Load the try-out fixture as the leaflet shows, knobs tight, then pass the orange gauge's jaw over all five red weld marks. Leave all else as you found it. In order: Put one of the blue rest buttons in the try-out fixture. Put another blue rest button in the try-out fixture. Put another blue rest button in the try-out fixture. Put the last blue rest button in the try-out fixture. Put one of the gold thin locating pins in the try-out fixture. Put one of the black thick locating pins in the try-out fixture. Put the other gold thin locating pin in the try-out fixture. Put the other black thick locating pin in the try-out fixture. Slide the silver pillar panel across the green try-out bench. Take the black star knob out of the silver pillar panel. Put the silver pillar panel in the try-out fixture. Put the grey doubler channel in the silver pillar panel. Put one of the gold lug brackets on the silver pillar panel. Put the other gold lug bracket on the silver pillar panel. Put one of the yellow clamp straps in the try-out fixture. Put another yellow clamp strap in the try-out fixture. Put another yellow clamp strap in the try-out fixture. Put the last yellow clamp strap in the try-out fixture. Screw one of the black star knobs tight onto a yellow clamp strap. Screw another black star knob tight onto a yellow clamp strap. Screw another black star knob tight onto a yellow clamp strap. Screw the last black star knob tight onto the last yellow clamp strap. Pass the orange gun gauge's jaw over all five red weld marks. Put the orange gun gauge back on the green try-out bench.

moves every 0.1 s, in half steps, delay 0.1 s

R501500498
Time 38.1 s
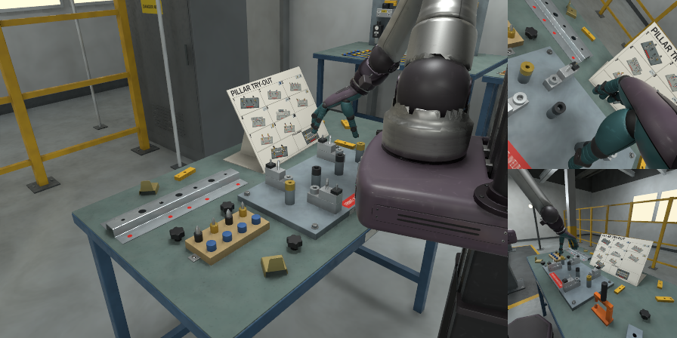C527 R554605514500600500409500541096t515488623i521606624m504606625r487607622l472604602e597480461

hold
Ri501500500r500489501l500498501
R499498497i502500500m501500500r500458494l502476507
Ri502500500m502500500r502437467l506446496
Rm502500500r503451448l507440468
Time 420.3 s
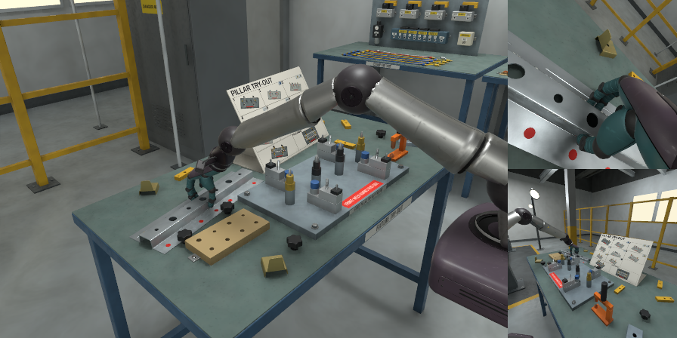C527 R458649497499600500418499557040t515519624i524574625m506574625r490540563l479539557e551556446

Rt503531491i498483496m500484495r500500497
Rl500500498
Rr500500497l500500498
hold
Rr500501497l500501498
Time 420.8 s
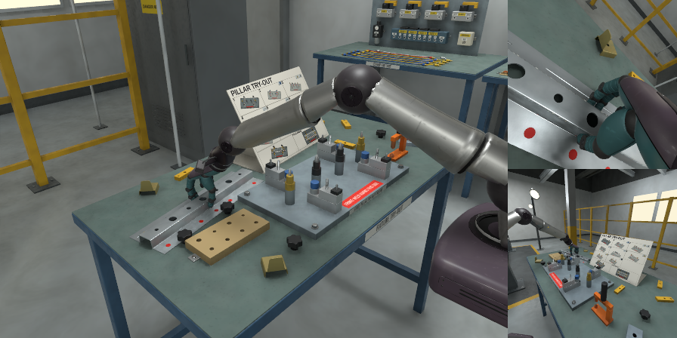C527 R458649497499600500418499557040t515519624i523574625m507574625r490540559l479539554e551556446

R503496499
R504488500
R504464500r500501499l500501499
R504432500500500500500
R506384501
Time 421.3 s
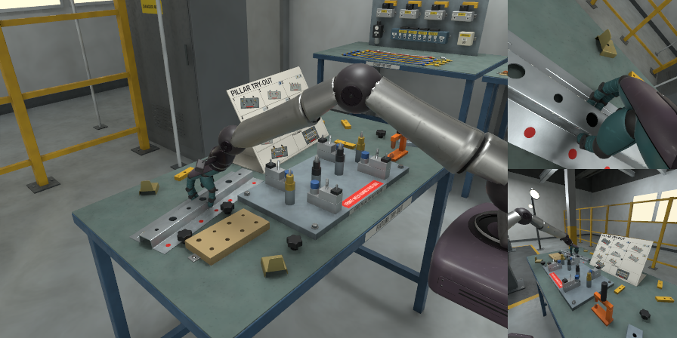C527 R458647497500600500418500557039t515520624i523574625m507574625r490541557l478541552e552555446

R508342502r499501499l500501499
R513334501t501516494i500489498m499490498
R517332502t500507498i500493499m499494499r500501499
R519356503t497484508i502505503m500504505r500498510l501497509
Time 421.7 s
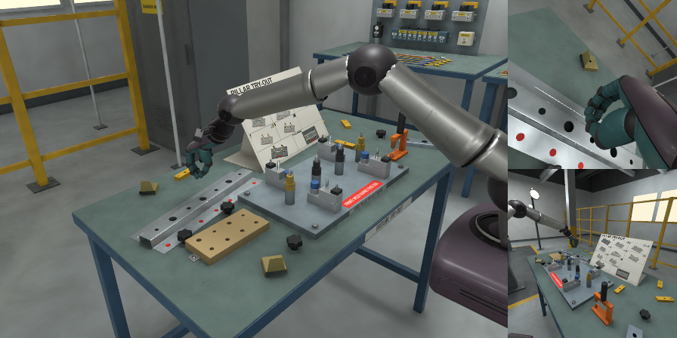C527 R459622498499600500418499557000t517549617i523557622m505555620r490542556l478542551e558544443

R517404502t498486508i501503503m501504505
Rt498490506i501502502m501502504
Rt500501502i500497501m500497501
Rt500505500i500495500m500495500
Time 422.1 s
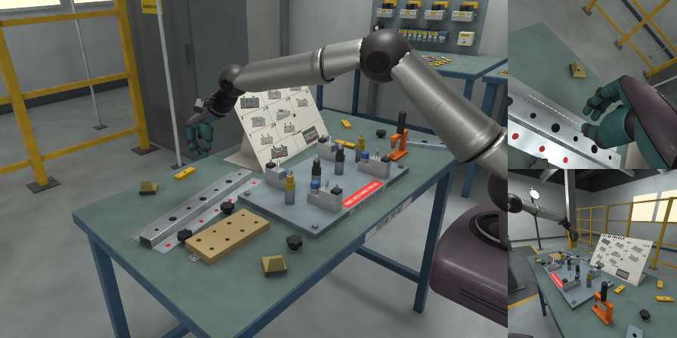C527 R461611498500600500418500557008t515536625i524560625m506558625r490540566l479539560e561540443

Rt500506500i500495500m500495500
R503506499t500490500i500507500m500509500
R501530498t500477500i500521500m500520500
R496564498t500469500i500528500m500525500
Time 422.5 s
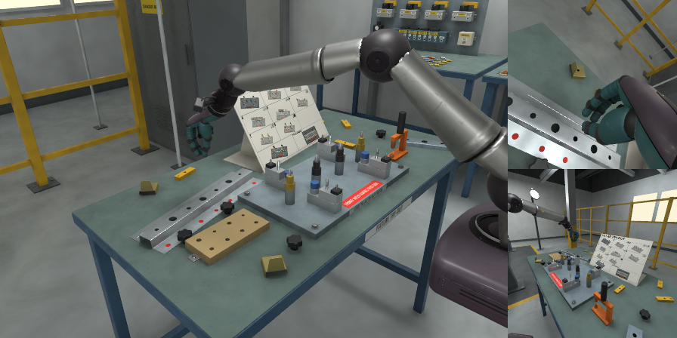C527 R461612498500600500418500557020t515530625i524565626m506565625r490540566l479539560e561540443

R492602498i500521500m500519500
R489622496m500513500
R490622497
R493600496
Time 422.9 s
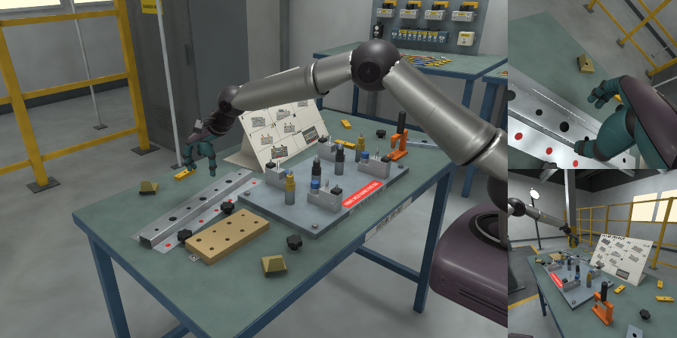C527 R459629498500600500418500557063t515508625i524586626m506586626r490540566l479539560e556547444

R496562498
hold
hold
R503500499
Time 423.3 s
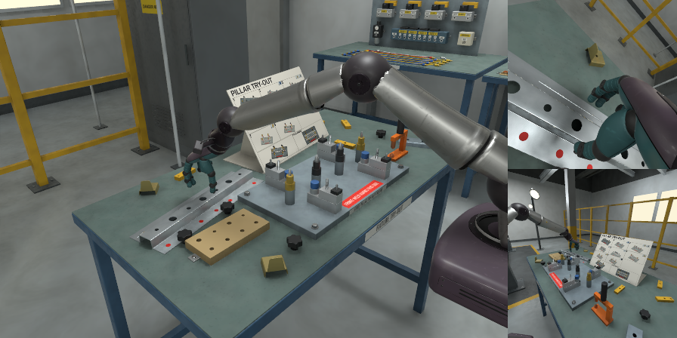C527 R458637497500600500418500557064t515507625i524586626m506586626r490540566l479539560e554550445

hold
hold
R503522499i500501500m500499500
R503546499t500507500i500498500m500496500r500500499l500500499
R503566499t500503500i500497500
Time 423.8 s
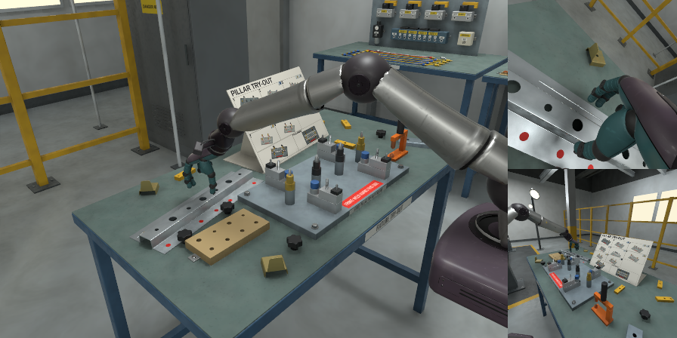C527 R458639497500600500418500557062t515509625i524586626m506585626r490540566l479539560e554551445

R502568501t500507500m500496500
R502550501t500503500i500497500m500495500
R504532500t500503500i500496500m500495500r500500501
Rt500503500i500496500m500495500
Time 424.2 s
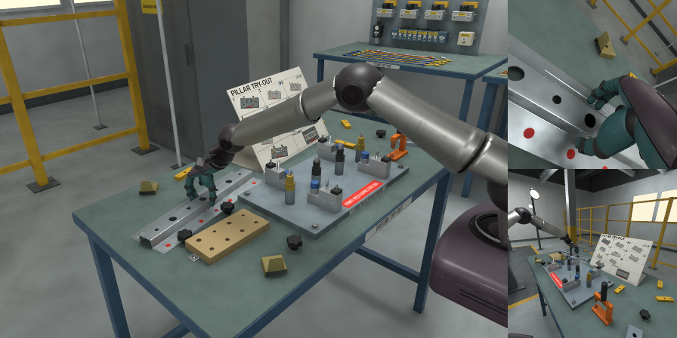C527 R458649497500600500418500557051t515514625i524581626m506579626r490540566l479539559e551556446

Rt500503500i500495500m500495500
Rt500504500i500495500m500494500
Rt500504500i500494500m500499500
Rt500501500i500494500
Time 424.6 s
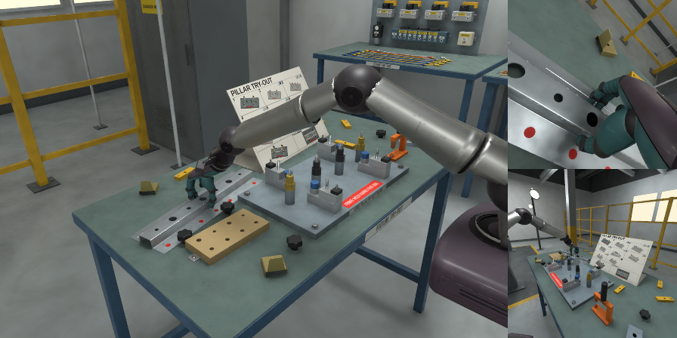C527 R458649497500600500418499557044t515517625i524575626m506576626r490540566l479539559e551556446

Rt500507498i500496499m500495498r500500499
Rt501519496i499491498m500488497r500500497l500501498
Rt502530492i498485497m499483495l501500497
Rt503531491i498484496r500500497l501501497
Rt503531491i498483496m499482494r500500497l501501498
Rr500500497l501500498
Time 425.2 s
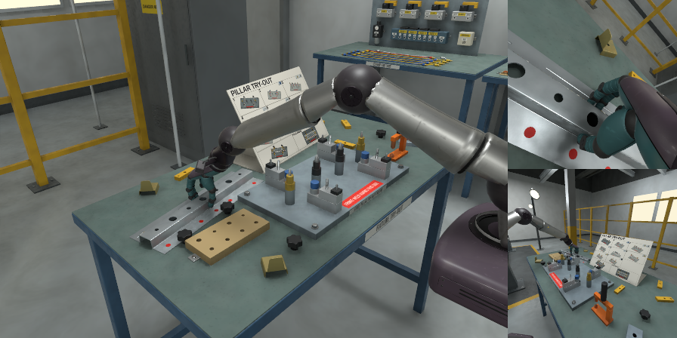C527 R458649497500600500418500557040t515520624i523575625m506575625r490540563l479540556e551556446

Rr500500497l500500498
Rr500500497l500500498
R503496499
R503488499r500501498l500501498
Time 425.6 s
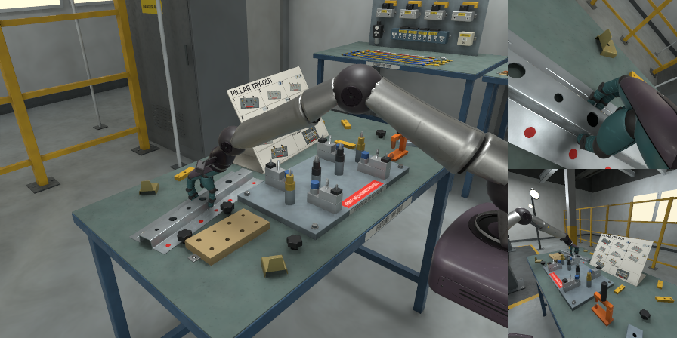C527 R458649497500600500418500557040t515520624i523574625m506574625r490540559l479540553e551556446

R503464499
R504430500
R506382501r500501499l500501499
R508338502
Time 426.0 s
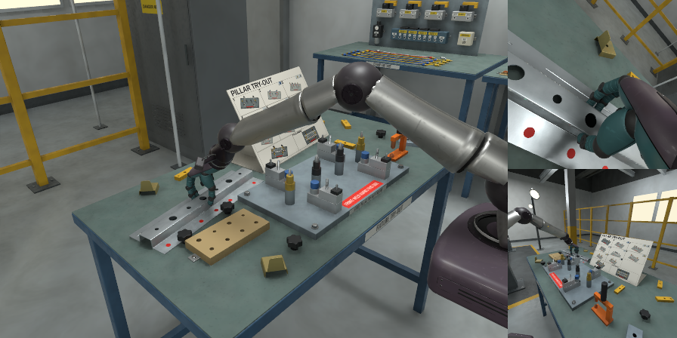C527 R458642498499600500418499557013t516536621i522564623m506564622r490541558l478541552e553552445

R513330501t502517493i499489497m500489497r500501499
R516330504498502499500t500507498i500493499m500494500r500501499
R519356503t497484509i502505504m501505506r500499509l501497508
R517406502t498485508i502504503m501504505
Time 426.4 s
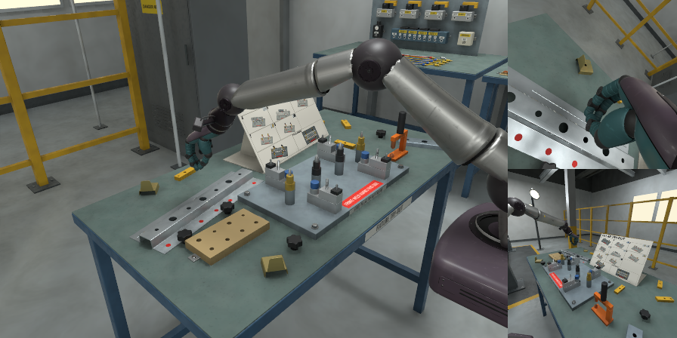C527 R460616498499600500418500557000t517546619i523558623m506555622r490541559l478541553e560542443

R511454501t498490506i501501502m501501504
Rt500502501i500496500m500497501l500500502
Rt500505500i500495500m500495500
R504498500t500506500i500495500m500494500
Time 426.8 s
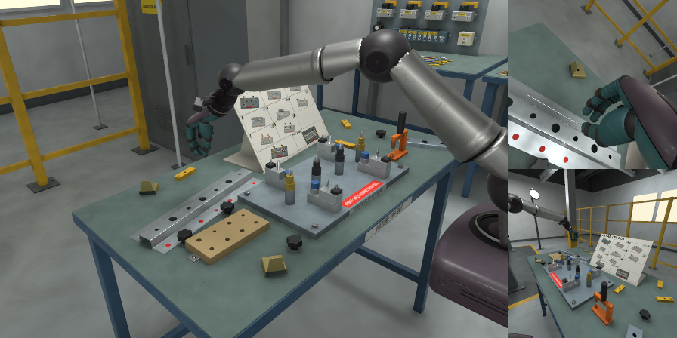C527 R461610498500600500418500557003t515539624i524558625m506556626r490540566l479539559e561540443

Rt500504500i500495500m500495500
Rt500503500i500495500
R503506499t500491500i500507500m500510500
R498530499t500479500i500516500m501524501
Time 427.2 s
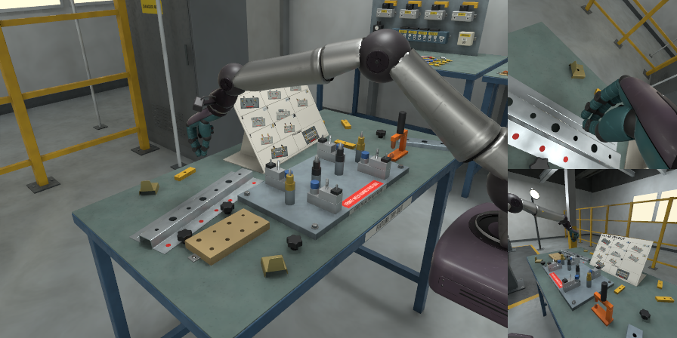C527 R461610498500600500418500557000t515540625i524554626m507554626r490540566l479539559e561540443

R496564498t500470500i501529500m500532499
R492602498t500474499i500522500m499523499
R490624497i500516500m499512499
R491622495500498500500
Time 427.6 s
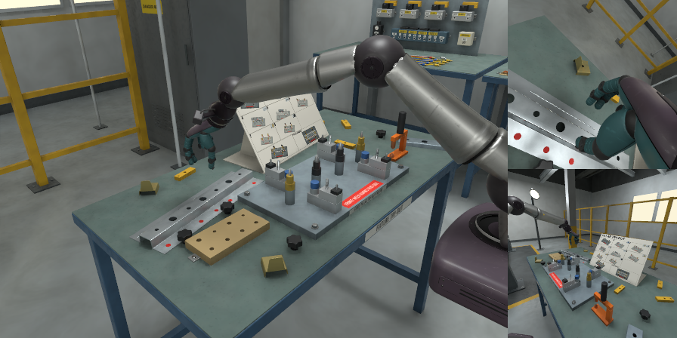C527 R459623498500600499418500557059t515509624i524583626m506585625r490540566l479539559e558544444

R493600496t500498500
R497562496
R499530497502500501500
hold
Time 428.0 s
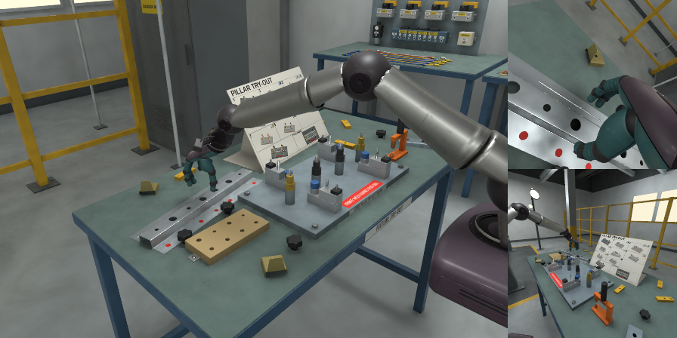C527 R458636497500600500418500557063t515507624i524586626m506586625r490540566l479539559e554550445

hold
hold
R502522501t500503500i500499500m500498500
R502546501t500504500i499500499
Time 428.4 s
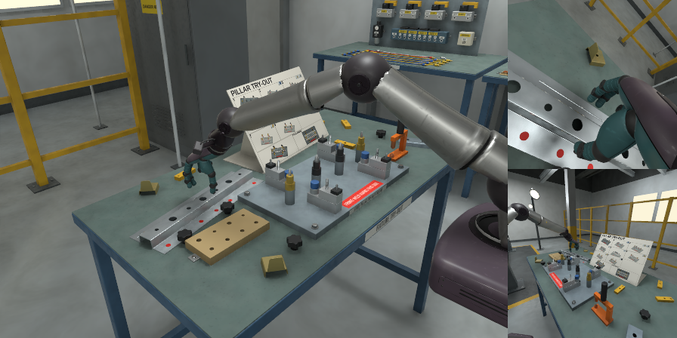C527 R458637497500600500418500557063t515508624i524586626m506586625r490540566l479539559e554550444

R502566501t500511500i499497500m500495500r500500498l500500499
R502568501t500505500i500496500m500495500r500500501l500500501
R502550501t500504500i500495500m500495500r500500501l500500501
R503530499t500503500i500495500m500495500
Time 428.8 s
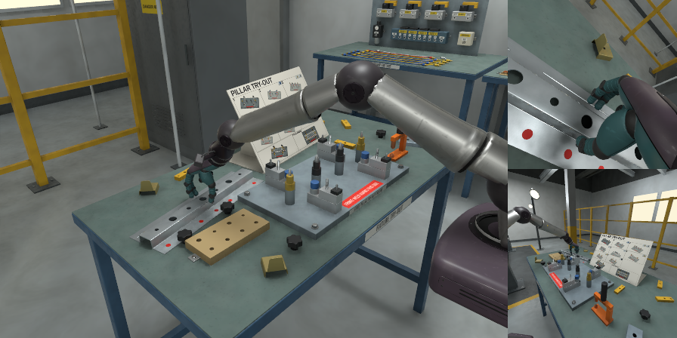C527 R458648497500600500418500557050t515515624i524581626m506580626r490540566l479539560e552556446

R503512499i500495500m500495500
Rt500503500i500495500m500495500
Rt500498500i500495500m500495500
Ri500495500m500500499
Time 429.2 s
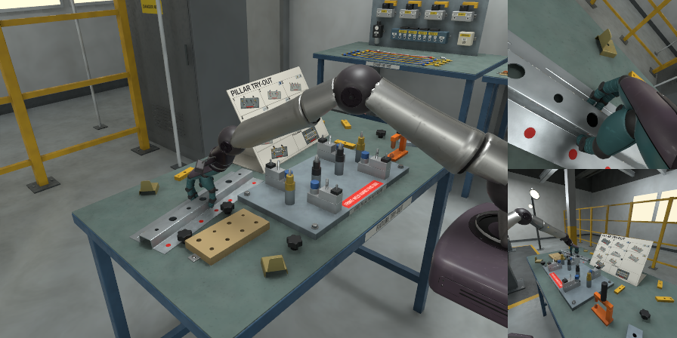C527 R458649498500600500418500557044t515516624i524575626m506575626r490540566l479539560e551556446

Rt500505500i500498500m500497499l500500499
Rt501519497i499492498m500491497r500500497l501500498
Rt502529493i499486497m500486496l501500497
Rt503531491i499484496m500484495r500500497
Rt503531491i498483496m499483495r500500497l501500497
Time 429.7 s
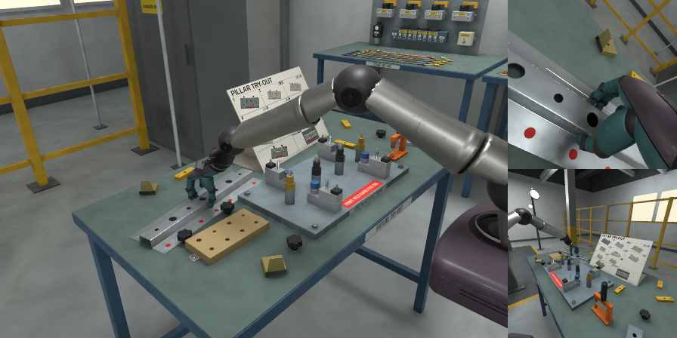C527 R458649497500600500418500557040t515519624i524574625m507574625r490540563l479539557e551556446

Ri498483496r500500497
Rr500500497l500500498
Rr500500497l500500498
hold
